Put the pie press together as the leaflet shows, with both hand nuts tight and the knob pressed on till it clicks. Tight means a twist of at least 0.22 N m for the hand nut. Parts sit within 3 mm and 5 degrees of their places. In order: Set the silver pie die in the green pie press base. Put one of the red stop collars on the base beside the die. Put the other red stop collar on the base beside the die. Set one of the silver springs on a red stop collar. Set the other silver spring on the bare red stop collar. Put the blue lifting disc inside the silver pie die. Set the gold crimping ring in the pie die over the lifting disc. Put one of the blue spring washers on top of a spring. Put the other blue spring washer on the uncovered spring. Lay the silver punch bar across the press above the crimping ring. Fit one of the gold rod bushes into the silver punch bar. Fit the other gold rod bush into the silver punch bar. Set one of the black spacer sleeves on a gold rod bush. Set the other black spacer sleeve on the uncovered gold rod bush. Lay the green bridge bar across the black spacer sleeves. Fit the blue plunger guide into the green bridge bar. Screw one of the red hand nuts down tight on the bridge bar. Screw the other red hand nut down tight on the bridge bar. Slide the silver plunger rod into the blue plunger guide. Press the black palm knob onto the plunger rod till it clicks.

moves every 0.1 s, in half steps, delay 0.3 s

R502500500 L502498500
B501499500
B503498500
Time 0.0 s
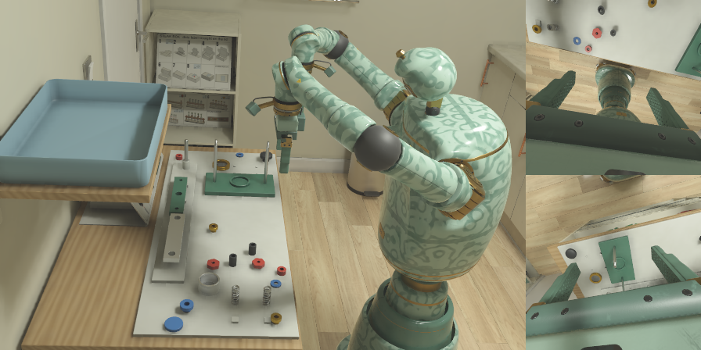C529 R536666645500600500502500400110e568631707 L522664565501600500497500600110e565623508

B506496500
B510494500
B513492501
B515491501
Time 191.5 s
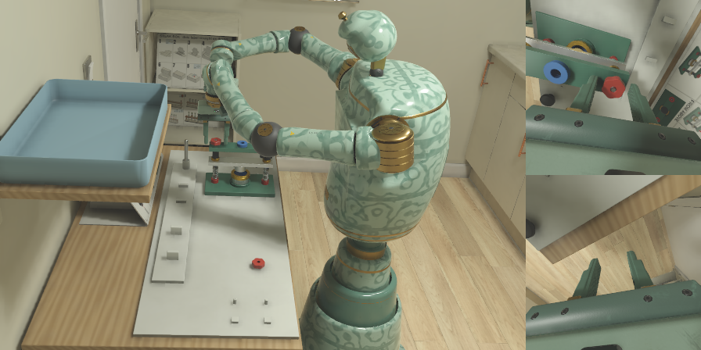C529 R477703721500600501403500523042e543642749 L478695646500600500400500493048e514660586

L535522398500438498500
L541532396500428498500
L541532394500426498500
L541532394500428498500
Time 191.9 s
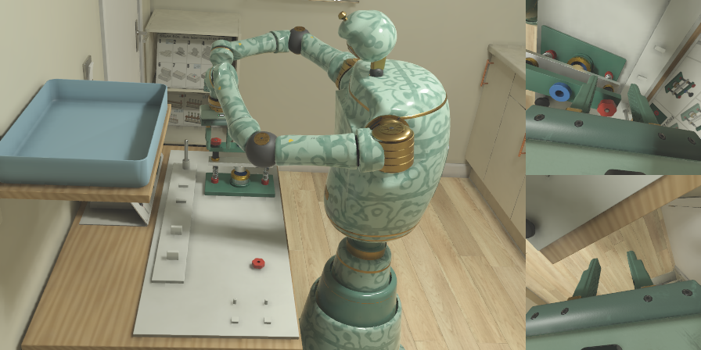C529 R477703721500600501403500523042e543642749 L481694632499600500403499476048e511660569

L541530396500428498500
L539532396500428498500
L539532394500426498500
L541532394500426498500
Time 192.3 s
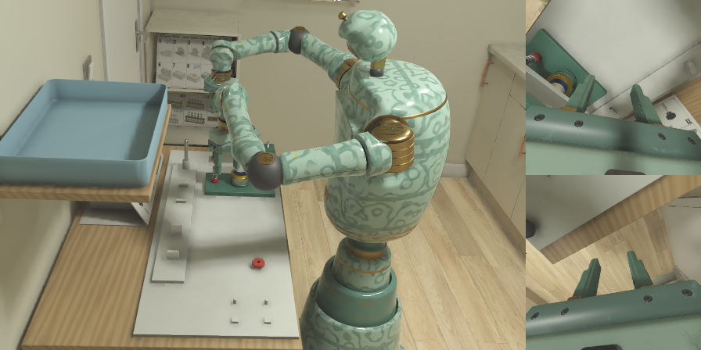C529 R477703721500600501403500523042e543642749 L489701610499600500427499431056e513661543

L541532396500426498500
L539532394500426498500
L539530396500428498500
L539532394500428498500
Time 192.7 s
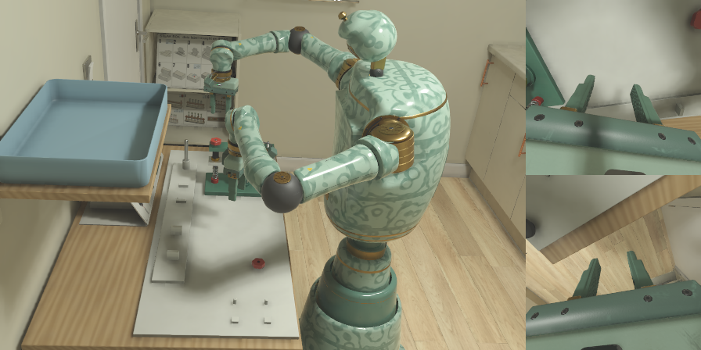C529 R477703721500600501403500523042e543642749 L497707589499600500471500404056e522661521

L539532398500430498500
L537530402498432498500
L533526414498440500500
L525518438500456500500
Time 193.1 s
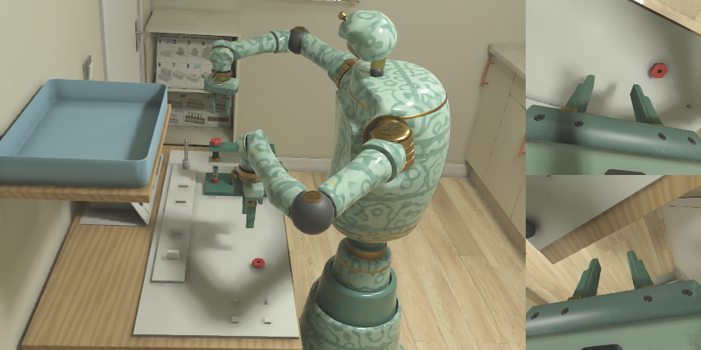C529 R477703721500600501403500523042e543642749 L505714568500600500522500403056e538661503

L516510460500472500500
L508504482
hold
L500500500
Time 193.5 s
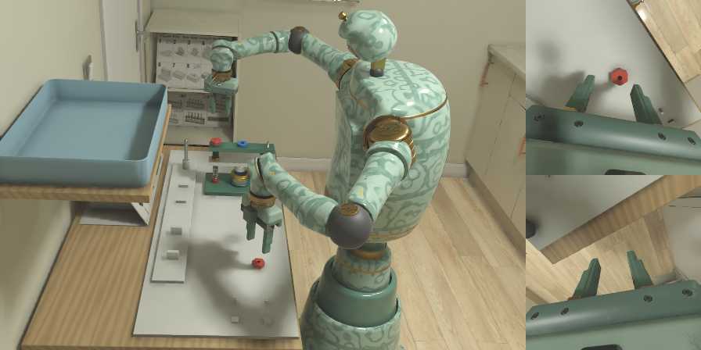C529 R477703721500600501403500523042e543642749 L512720550500600500561500421056e555660492

hold
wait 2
L500512500
L500528500
L500546500
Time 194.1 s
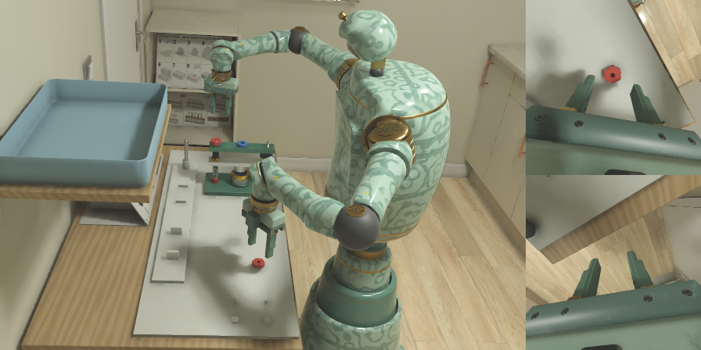C529 R477703721500600501403500523042e543642749 L513720548500600500565500424056e557660491

L500554500
L500544500
L500526500
L500512500
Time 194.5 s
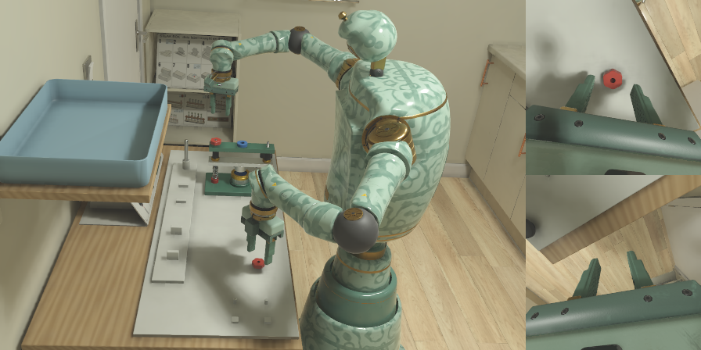C529 R477703721500600501403500523042e543642749 L512727548500600500565499424056e557662491

hold
hold
L502498500500500500465
hold
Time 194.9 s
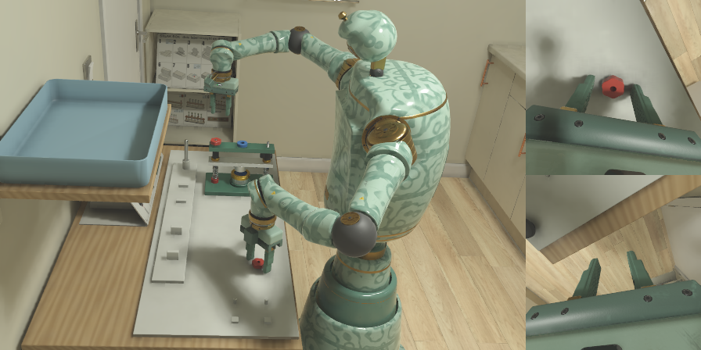C529 R477703721500600501403500523042e543642749 L512733548500600500565500424056e557665492

hold
L500500500
hold
hold
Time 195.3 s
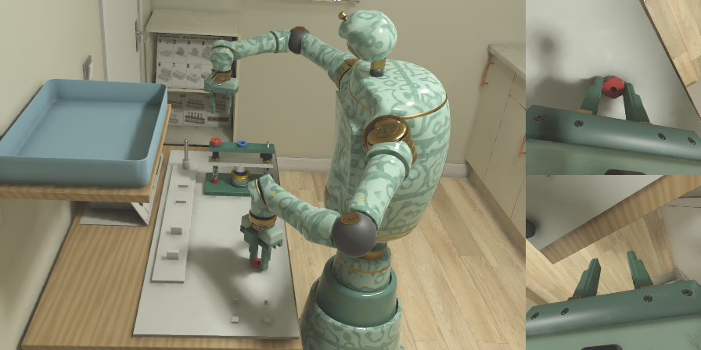C529 R477703721500600501403500523042e543642749 L512733548500600500565499424032e557665492

L500488500
L500472502500498500500
L502454516500488500500
L504442534500472500500
L503440562500450500500
L503440584500432500500
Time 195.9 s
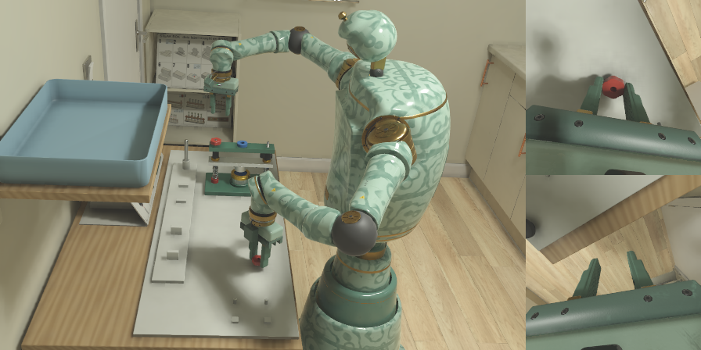C529 R477703721500600501403500523042e543642749 L512729548500600500566500425032e557664492

L503442594502422500500
L503444596502420500500
L505444594502420498500
L505444594502420498500
